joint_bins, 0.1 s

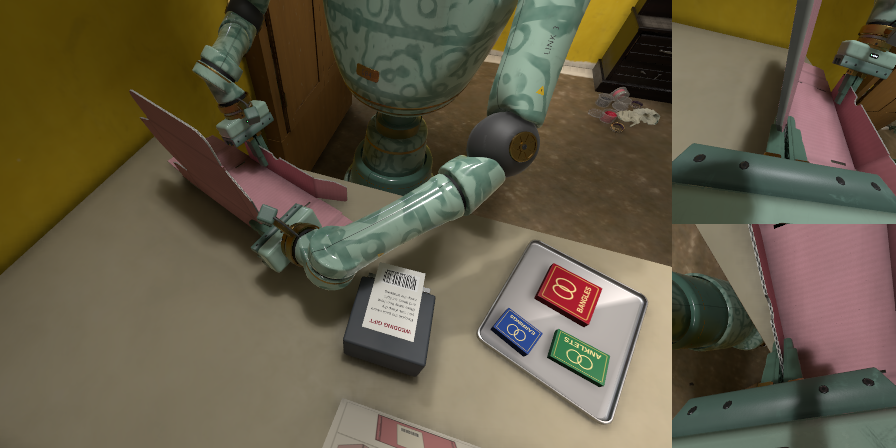R joints 25 31 -44 106 83 -105 -14, 371 -124 31, -5 30 -95, 100 6 -3, 2. L joints 41 19 -46 57 130 -72 -69, 512 39 65, 4 -92 -39, -100 -7 7, 2. Torso joints 370. Base. Camera 664 401 546, -42 -42 -81, -68 73 -3

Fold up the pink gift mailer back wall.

128 128 128 128 128 128 128 98 128 127 129 126 128 127 126 0 128 128 128 128
